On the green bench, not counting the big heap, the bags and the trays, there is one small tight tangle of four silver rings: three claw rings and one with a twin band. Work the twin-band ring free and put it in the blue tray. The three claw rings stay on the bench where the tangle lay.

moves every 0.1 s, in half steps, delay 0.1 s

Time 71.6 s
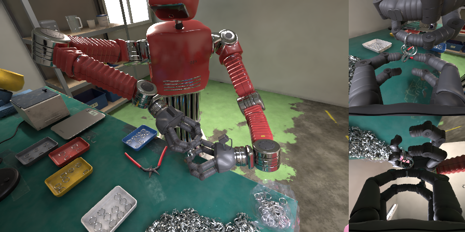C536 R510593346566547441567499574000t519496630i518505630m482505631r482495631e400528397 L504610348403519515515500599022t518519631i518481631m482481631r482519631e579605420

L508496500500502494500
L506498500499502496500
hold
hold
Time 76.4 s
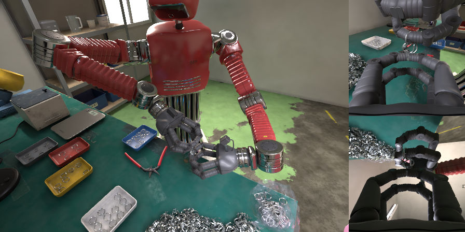C536 R510594345566547441567499574000t519497630i518505630m482505631r482495631e400529397 L506612348404522516517500599000t519506630i518498631m482494631r482506632e579604419

Ri500491494m500489493 Lr500492495
Rt500507495i500489493m500487492r500513491 Li500506496
Ri500488491m500486490r500514490 Lm500508495r500491495
Ri500489492m500486491 Lt500496498
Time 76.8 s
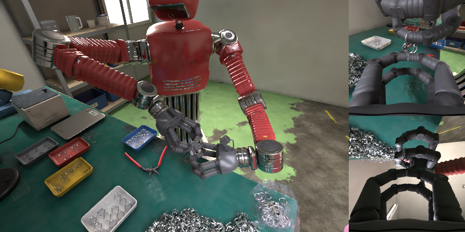C536 R510594345566547441567499574000t519497630i518504630m482505631r482495631e400529397 L506612348404522516517500599000t519506630i518498631m482494631r482506632e579604419

Lt500496497i500507495m500509494r500490494
Rt500507494i500488491 Lt500496498i500505496m500508495r500492495
Lt500497498i500506496
Li500504496m500507496
Rt500508494m500485490 Li500506496
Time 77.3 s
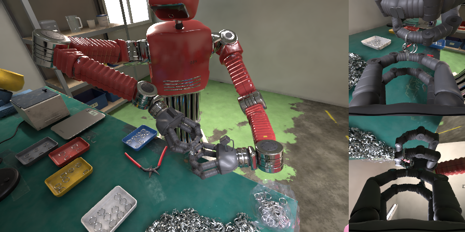C536 R510594346566547441567499574000t519497630i518504630m482505631r482495631e400529397 L506612348404522516517500599000t519506630i518498631m482495631r482506632e579604419

Rr500515490
Rr500514490
Rm500486491 Li500505497r500492496
hold
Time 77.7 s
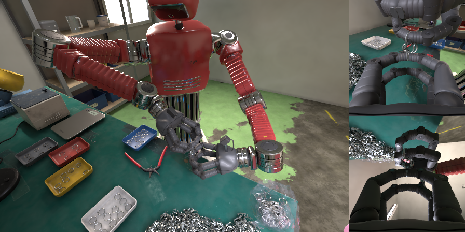C536 R510594346566547441567499574000t519497630i518505630m482505631r482495631e400529397 L506612348404522516517500599000t519506630i518498631m482494631r482506632e579604419

hold
hold
hold
hold
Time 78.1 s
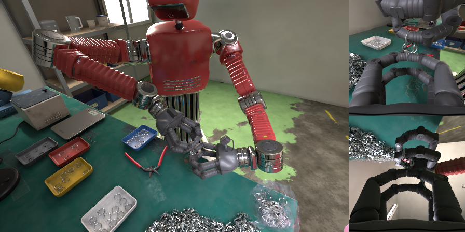C536 R510594346566547441567499574000t519497630i518505630m482505631r482495631e400529397 L506612348404522516517500599000t519506630i518497631m482494631r482506632e579604419

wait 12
Li500506497r500492495
hold
hold
hold
